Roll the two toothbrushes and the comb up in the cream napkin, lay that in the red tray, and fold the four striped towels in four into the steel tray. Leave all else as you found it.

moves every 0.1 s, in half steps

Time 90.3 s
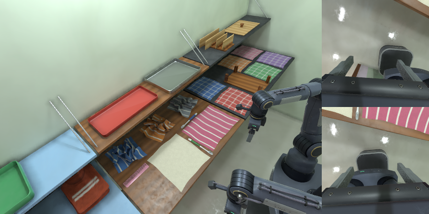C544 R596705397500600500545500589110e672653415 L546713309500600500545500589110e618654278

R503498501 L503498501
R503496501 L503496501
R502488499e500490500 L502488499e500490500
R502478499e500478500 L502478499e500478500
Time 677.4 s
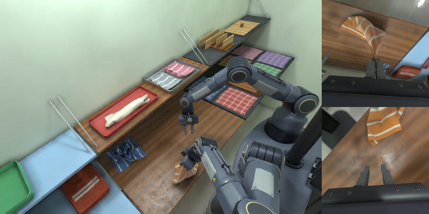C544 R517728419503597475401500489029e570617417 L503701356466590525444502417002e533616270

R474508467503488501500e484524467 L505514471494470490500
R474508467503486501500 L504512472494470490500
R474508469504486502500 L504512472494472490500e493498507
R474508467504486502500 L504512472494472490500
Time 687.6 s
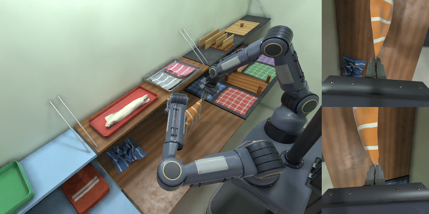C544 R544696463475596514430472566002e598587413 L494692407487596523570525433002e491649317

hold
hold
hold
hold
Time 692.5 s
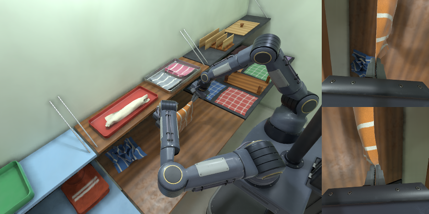C544 R529700464468593521435463566002e590593412 L477697409477593530569537438002e491650313

hold
hold
hold
hold
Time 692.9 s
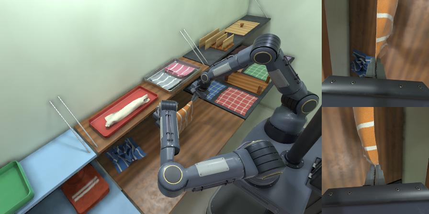C544 R529700464468593521435463566002e590593412 L477697409477593530569537438002e491650313

hold
hold
R502518503501500502500 L500516500503500501500
R500536504502500503500 L497536499504500502500
R501548506503500505500 L497548499505500504500
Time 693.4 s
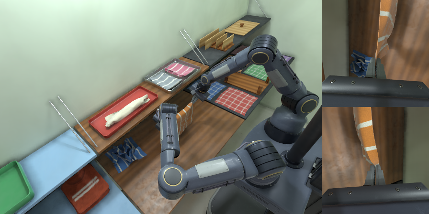C544 R529705465467592522435462566002e588594414 L476702409476592532568539438002e491652312

R504544502 L500544500
R508544497500500500500 L507542496500500500500e501508497
R512540493498500497500 L513540490495500496500e501492497
R519538486494500494500 L520540483494500494500e501494494
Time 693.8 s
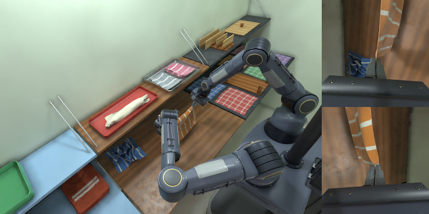C544 R530714464468592521435462566002e585598418 L477711407477592531569537438002e492654311

R523538481493500493500 L526538477494500494500e502506492
R527538476493500493500 L531538474493500493500
R529536475493500493500 L532536473493502493500
R532536473493500493500 L535538469492502491500
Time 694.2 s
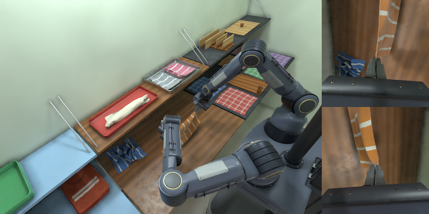C544 R535722459473595516433469567002e583601420 L483719402482595526570531436002e492655309

R536536471490498492500 L536540468490500492500
R538536467490498492500 L540540466490500492500
R542536465492500491500e489512502 L542538462489502490500
R544528461492500491500e490508495 L544528458491502489500
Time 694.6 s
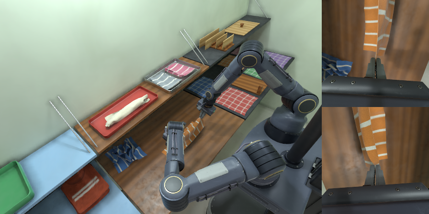C544 R542729453478597511431477569002e582603422 L490727395488597521571523434002e493658306

R544520461491498489500 L546520460491500489500
R545512462488498489500 L546512460491500489500
R543506464488500489500 L545506462488502489500e504502488
R544502461488500489500 L546502460488502489500
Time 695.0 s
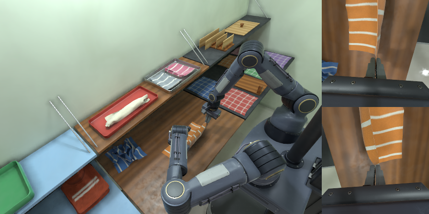C544 R551732444486599503429489569002e582602421 L499730386496599513572512432002e494658302

R544502461490498487500 L546500460488500489500
R546502460490498487500 L544500458488500489500
R542500462488500489500 L544500461488502489500
R529498475 L529500475493502493500
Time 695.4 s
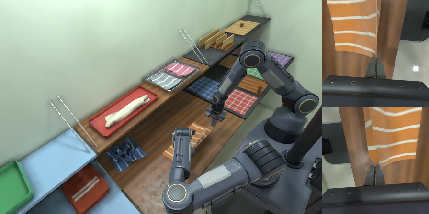C544 R559733436494600495428499569002e583601420 L508730378504600505572501431002e495657299

hold
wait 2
R503500501
hold
hold
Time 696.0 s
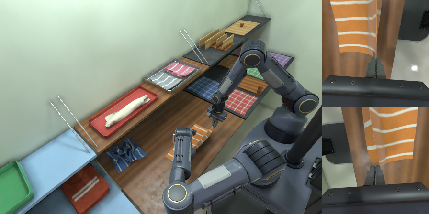C544 R560733436495600495428500569002e583601420 L508730377504600505572500430002e496657299

hold
R497510502499498498500 L501510502
R492522505498498497500 L498520501499500498500
R488526507497500495500 L498524504
R486522511495500496500 L494520506502500499500
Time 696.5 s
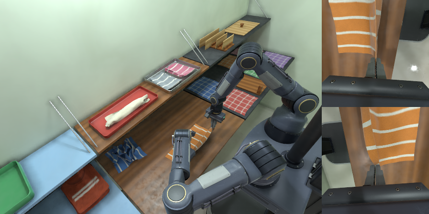C544 R558736437497600493428503569002e580605421 L507734378505600505572499431002e495659299

R485514517495500496500 L489514512502500499500e495498510
R481510522494500494500 L479510520501500497500e489484524
R475506525494500494500 L471506530501500497500e487488532
R472506527494500494500 L464504537e489506531
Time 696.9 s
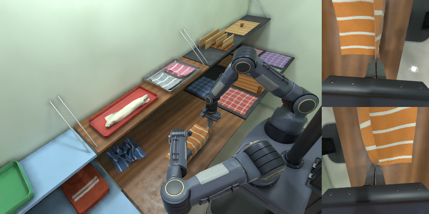C544 R553739441501599489428508569002e576610423 L503737382507600506572499430002e494658303

R472508527493500493500 L464506537501500497500e489516535
R474508526493498493500e479536508 L466508533
R475512525494498494500e481538512 L471512530502500499500
R479514523495500496500e482538513 L475516525502500499500
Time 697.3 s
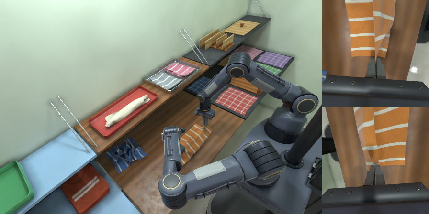C544 R547741446506599485428515567002e572617425 L496739389509599506572498430002e492661310

R481518522494500494500 L477520524502500499500
R479522520494500494500 L479526520501500497500
R482522516494500494500 L482526516
R485522514495500496500 L485524514
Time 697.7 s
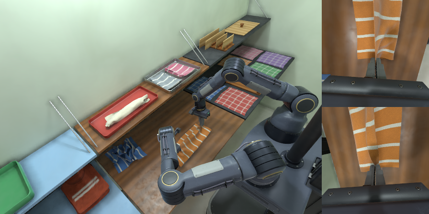C544 R543745450510598481429521567002e569625428 L491744393511599507572497430002e491665314

R490520511495500496500 L487522513502500499500
R492520510496500498500 L490522511
R494518509496500498500 L492520510
R497518507496500498500 L494518509500500500500
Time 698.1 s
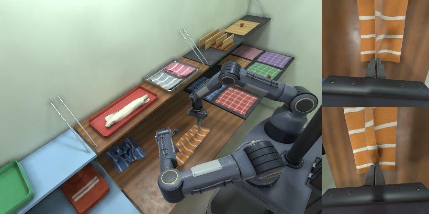C544 R541750453513597478429525566002e568631431 L488749396511599507572497430002e491669317

R496516505498500497500 L494518509
R499516503498498497500 L497516507
R501508502 L499510503
hold
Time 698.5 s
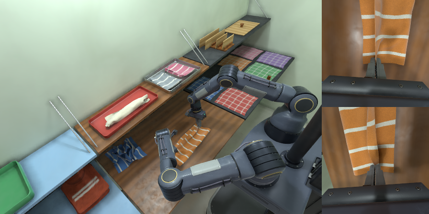C544 R540753453515596476429527565002e567636432 L487752397511599507572497430002e491671319

hold
hold
R499504503 L501502502
R498508504 L499508503
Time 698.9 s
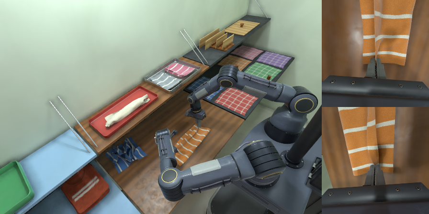C544 R540754454515596476429527565002e567636433 L487753397511599507572497430002e491671319

R498510504 L498510504
R498508504 L498508504e498498508
L501504502
R503502501
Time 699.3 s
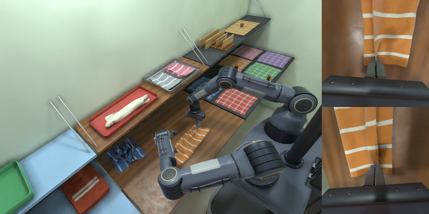C544 R539755454515596476429527565002e566638433 L486755398511599507572497430002e491671320

L502498499
hold
R503498501499500498510 L503498501502500499510
R503498501499500498506 L503498501502500499507
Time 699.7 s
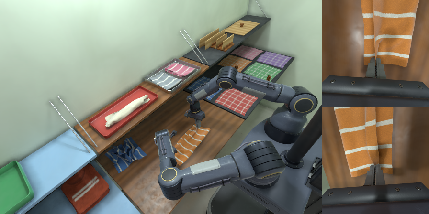C544 R539755454515596476429528565002e566639433 L486755398512599508572497430002e491671320

R501498502500500500512 L503498501500500500513
L501498502
R499498503500500500515 L499498503501500502514
R498496504 L498498504
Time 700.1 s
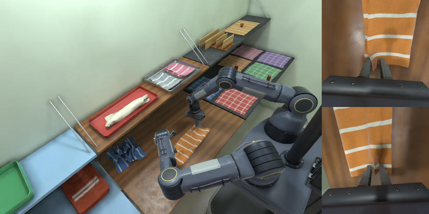C544 R538755455516596476429528565022e566639433 L486755398511599508572498430022e491672320

R496496505500500500506 L498496504501500502504
R495496508503502505500 L497496507502500503500
R494496509508502509504 L495496508506498506503
R492496510510500513500 L492496510508498509500
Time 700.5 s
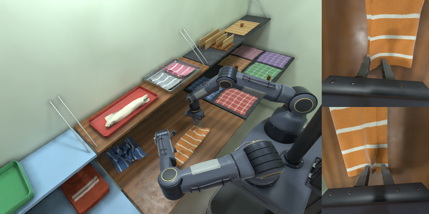C544 R537755456512597479429523566029e567638433 L485755399509599511572501431029e491671320

R489496512510500513503 L489494509508498509504
R489496512510502513500 L490494511508498509500
R492494510512502511504e499486487 L492494510508498509503
R497482502509500511500e502476485 L498484504
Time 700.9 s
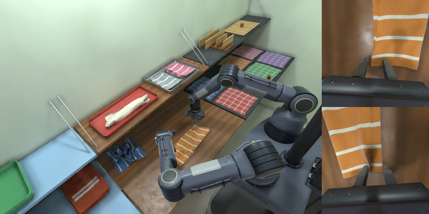C544 R535754458504599487428512568036e567635432 L483754401502599517573510432036e491671318

R502468499506500510504 L502468499502500503505
R504452495506502510500 L503452498
R506442491505502508503 L505442497500500500503
R506442487504506507500 L508440495500504500500
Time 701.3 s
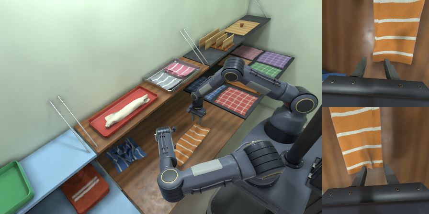C544 R535744457497600491428504569043e570624429 L483744401502598517573511432044e491666316

R508450483503512505504 L513444494500508500503
R511456479502518503500 L516450492500512500500
R512458474500520504503 L520450487500514500504
R515460467499520503500e515460464 L525450484500514500500
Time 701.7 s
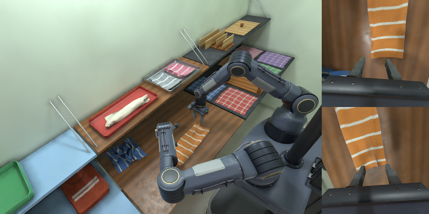C544 R537735452492599493437501578050e574614424 L486733399503598517566511426051e491659313

R517462463501520502500e515462460 L529452482500512500500
R514472473501514502500e510474470 L524466485499508498500
hold
hold
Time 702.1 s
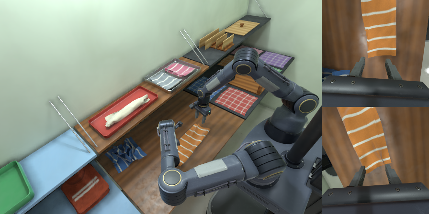C544 R538730448491599494444500583050e576608418 L489728396504598517563510423051e492655310

hold
R516494495500512500500 L518466484497506499500
R528490492499524503500 L534434467492510498500
R536488489499528503500 L541418456490512499500
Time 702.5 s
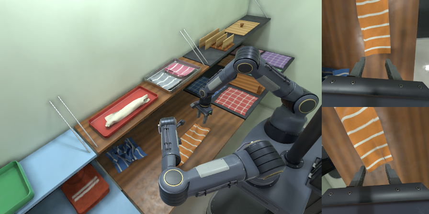C544 R542729447490599495453500588050e577607418 L493720392506599513559507420051e493650308

R535490492498528501503 L542426457489512497500
R531492493500530500500 L540430458491514496500
R530494491501530502500 L540432458491514496500
R529494489499528503500 L541432456493512497500
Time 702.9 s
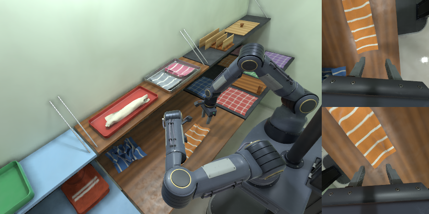C544 R548728445488599497472499596053e580603416 L501705383508599506551501414051e496639303

R528494492498526501500 L542436457496512498500e525462465
R526494493498526501500 L542440457499512498500e528468461
R525494491500526500500 L542442457500512500500e531470462
R525494491501528502500 L541444456498512501500e532470461
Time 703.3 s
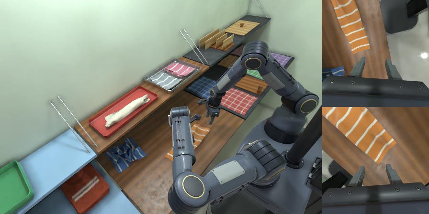C544 R552727443487599498488500599053e582600415 L508695376509599505545501411051e502631295

R524496492501528502500 L542446457500512500500
R522496493499528503500 L543446456499512498500
R519498493498524501500 L540454458499512498500
R514500496500516500500 L526470474
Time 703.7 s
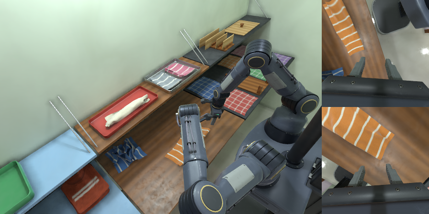C544 R556727442486599501509500600053e584598413 L516683366509599504537500407051e510626286

L513488490
hold
hold
hold
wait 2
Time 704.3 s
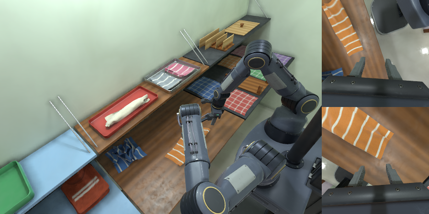C544 R556727442486599502510500599053e584598412 L517683365510599504536500407051e511625285

L500496500501500502500
L496490498502498503500
Re497502495 L492484495504496507500
L489478493504494510500e522480486
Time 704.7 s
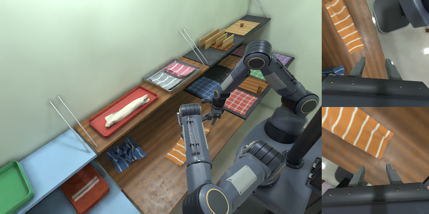C544 R556727442486599502510500599053e584598412 L515681365507600506538503408051e512625284

L485474491505494511500e530472484
L482468490506492513500e536468482
L481462488505490516500e542466481
L480456487504490518500e550460483
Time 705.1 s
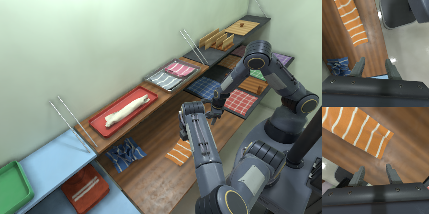C544 R556727442486599502510500599053e584598412 L511675363498600509542509410051e519618280

L480452487504492521500e556454484
L480450487502492522500e559448489
L481448488500492523500e563444496
L483446492499494524500e568442502
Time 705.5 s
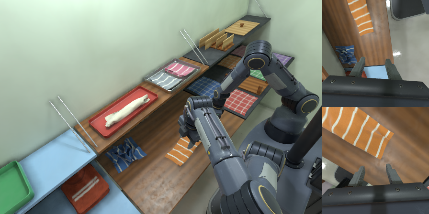C544 R556727442486599502510500599053e584598412 L506664360480597510546519413051e531608277

L488448496496496524500e570440513
L491452501494498525500e569436523
R503498501 L494458509490502522500e564436535
L496464517488504522500e560436547
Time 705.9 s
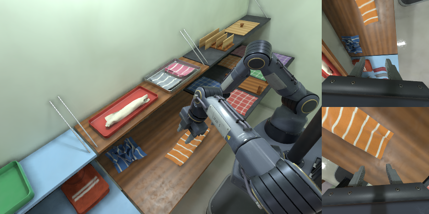C544 R556727442486599502510500599053e584598412 L504655361464593506542522412051e545596281

L498474523484506520500e552440557
L501486528483508515500e541444566
L502502534481510512500e530450574
L506516539483512506500e516458578
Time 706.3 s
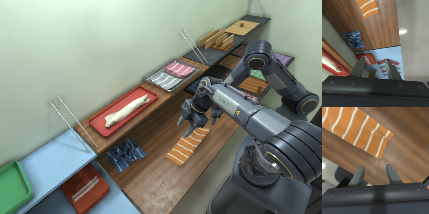C544 R556727442486599502510500599053e584598412 L503653367455589497535514407051e554584295

L506528543481514500500e504466582
L508542542481516496500e491472584
L509556541483516492500e478482582
L512564542485516488500e467488575
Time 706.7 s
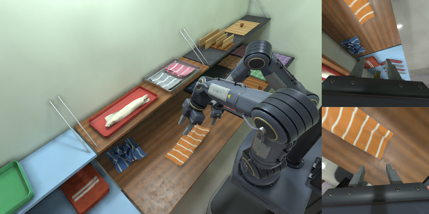C544 R557727442486599502510500599053e584598412 L505663376458590490525501403051e553578312

L514570538489516483500e456498570
L520576535492516479500e448506563
L525578532494514475500e442514555
L530578529496514474500e438522548
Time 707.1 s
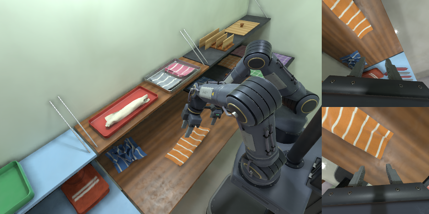C544 R557727442486599502510500599053e584598412 L508679383471595488514491401051e543579326

L531574528500512474500e436528538
L534566524503510475500e437530528
L533558522505506473500e439534519
L534552521507506474500e442536513
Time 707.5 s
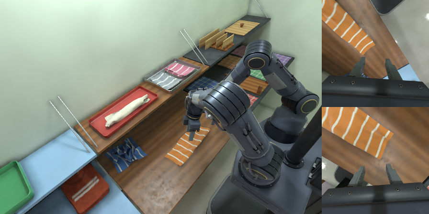C544 R557727442486599502510500599053e584598412 L515693388489599490506491401051e530585332

L532546520508504476500e447536505
L531538519508504479500e452534502
L528530518507502481500e457534499
L526522515509502485500e466528495
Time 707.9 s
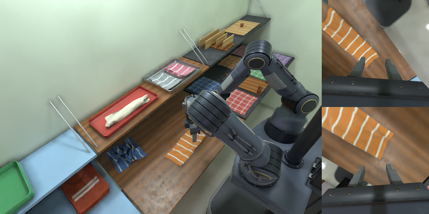C544 R556727442486599502510500599053e584598412 L520700392502600495503495400051e520592333

L521516511509500487500e472524494
L517512508505500490500e478520495
L511508507505500492500e483516496
L508504505
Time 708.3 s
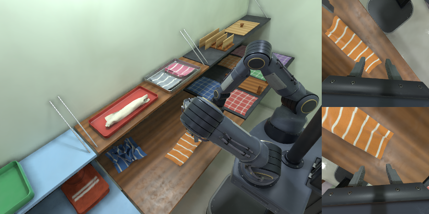C544 R556727442486599502510500599053e584598412 L523703394510600500502500400051e515596332

L504500502502500499500
hold
hold
hold
R504504488499508503500 L492522521499510498500
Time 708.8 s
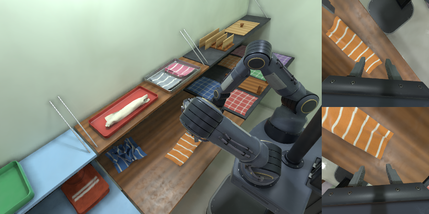C544 R556727442486599502510500599053e584598412 L523703394510599500502500400051e515597332

R504510476499518503500 L482544547498522497500
R501514471499524503500 L476558560498528497500
R494514468502522503500 L477554557501528497500
R490516469502522503500 L479554553501526497500
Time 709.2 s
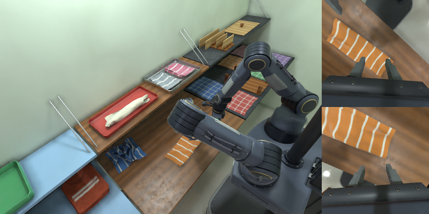C544 R556730435484599505526500597053e583599409 L518715406513599497482499402051e506608344

R483518468500522504500 L481552552501526497500
R473520468499522503500 L482552551499528498500
R465522463500524500500e470538422 L482554551499530498500
R454522460500522500500e470548403 L483552548501528497500
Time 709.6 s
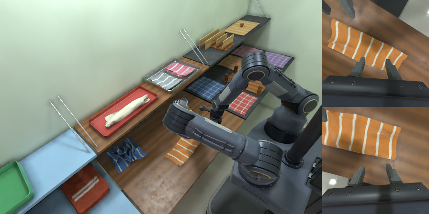C544 R549734429484598507542500591053e578604400 L514726417515599493463499407051e501622355

R449524456500522500500 L484552546501528497500
R448526459500522500500 L486550542500528500500
R452528464501522502500 L490548537500528500500
R456528471501518502500 L492544529500522500500
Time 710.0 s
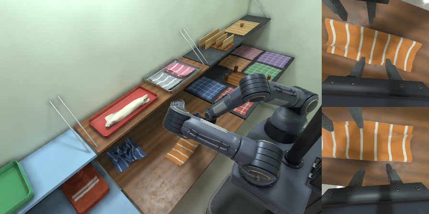C544 R538740421485598510555500583053e574615382 L511737425514598490445499416051e499634365

R458528474500512500500 L493544526500514500500
R462526481500510500500 L495540522500510500500
R464528485498510501500 L496538519501510502500
R465528486499510503500 L497536514501510502500
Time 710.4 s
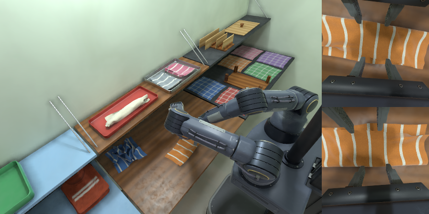C544 R530746417486598511562500579053e571626374 L509745429514598489439499421051e500643371

R469526491501508502500 L496532509501508502500
R481516496 L500520504
R494506499 L502506503
R503500501498500501500
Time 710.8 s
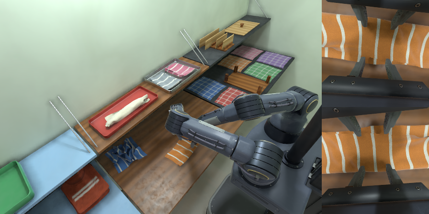C544 R526749416486598512564500577053e569632372 L509749430513598489436499423051e501646373

R503498501 L503498501
hold
R502500499 L502500499500500500503
R502512499e497516495 L500510500
